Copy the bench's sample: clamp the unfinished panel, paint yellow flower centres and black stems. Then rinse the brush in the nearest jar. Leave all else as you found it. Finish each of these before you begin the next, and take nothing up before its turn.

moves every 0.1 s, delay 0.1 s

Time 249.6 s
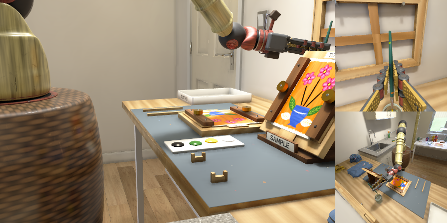C512 R617511496598518500500500400009e483438444

R499538499
R499533500
R499521504
R500509508
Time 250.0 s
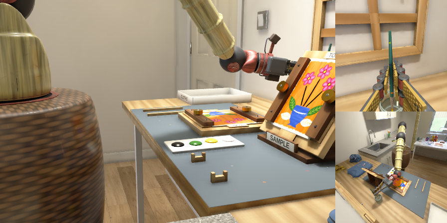C512 R618528496599517500500500400009e486449447

R503500501
R506498491
R502499483
R494498485
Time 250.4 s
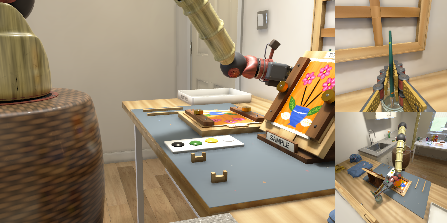C512 R620532497599517500500500400009e488451448

R489497495
R490498506
R498498514
R506499513
